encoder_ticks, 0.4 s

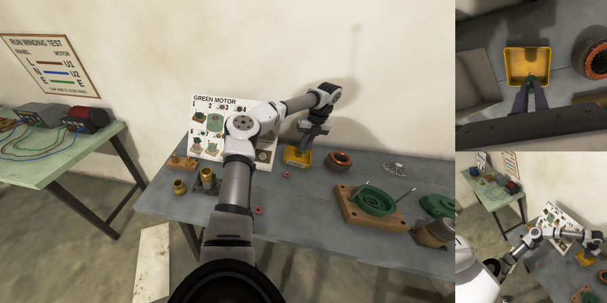R joints 1 104 92 63 77 95 -52, 775 -350 112, 1 1 -100, -21 -98 -1, 13. Torso joints 530. Base. Camera 254 -1 530, 75 -1 -66, -1 -100 0
2063,3233,3093,2766,2927,3129,1452,13,530,0,0,2048

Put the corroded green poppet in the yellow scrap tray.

2061,3229,3095,2768,2929,3125,1453,0,530,0,0,2048
